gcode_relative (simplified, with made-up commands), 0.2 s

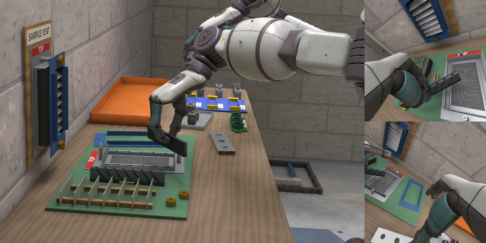R 700 -16 258, 0 0 -100, 100 0 0, 119, tips 21 -14 152, 30 130 154, 6 130 155. L 814 286 116, 1 2 -100, -82 -57 -1, 4, tips 21 -44 153, 30 -68 155, 6 -69 154. Base. Camera 757 1595 512, 1 -96 -26, -100 -3 5

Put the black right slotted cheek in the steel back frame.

T2 G91 G1 X6.2 Y-8.9 Z-0.2 A-0.2 B0.0 C-8.8 S0.0
